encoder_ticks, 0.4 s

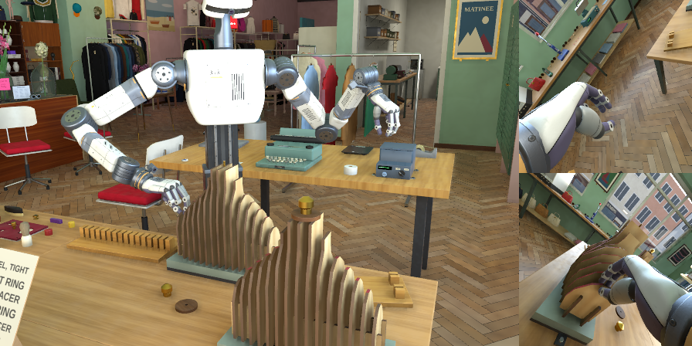R joints 9 64 -41 108 127 -20 -81, 457 -201 167, 29 41 -87, 48 72 50, 5, tips 14 41 124, 23 61 126, 4 60 126, -10 40 66, -21 39 59. L joints -25 37 66 132 53 -100 11, 285 546 347, 0 0 -100, -88 -47 0, 23, tips 15 -28 124, 23 -66 126, 6 -66 125, -10 -40 66, -22 -39 60. Torso joints 814. Base. Camera 1807 -250 637, -94 20 -26, 21 98 -1
2146,2774,1579,3273,3491,1826,1128,5,14,41,124,23,61,126,4,60,126,-10,40,66,-21,39,59,1760,2470,2804,3545,2647,909,2170,23,15,-28,124,23,-66,126,6,-66,125,-10,-40,66,-22,-39,60,814,0,0,2048

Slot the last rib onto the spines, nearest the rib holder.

2190,2835,1562,3335,3467,1844,1217,10,14,35,124,23,61,126,5,61,125,-10,40,66,-21,39,59,1760,2470,2803,3545,2647,910,2170,23,15,-27,125,23,-66,126,6,-66,125,-10,-40,67,-21,-39,60,814,0,0,2048
